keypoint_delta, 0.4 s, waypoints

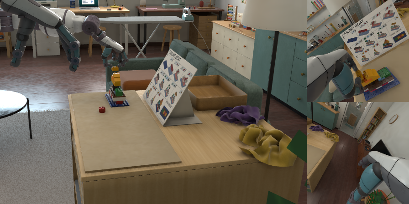R -260 250 953, -1 100 0, 100 1 -1, 119, tips 21 -14 152, 30 130 154, 6 130 155. L -188 559 2025, 0 100 0, -96 -1 -27, 14, tips 24 -34 133, 26 -80 135, 9 -56 78. Base. Camera 736, 1 35 94, 100 -2 0

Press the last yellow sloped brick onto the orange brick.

R501500500t500500500 L504524500510499501484500493t501486494i502515493m500501501 B500500500
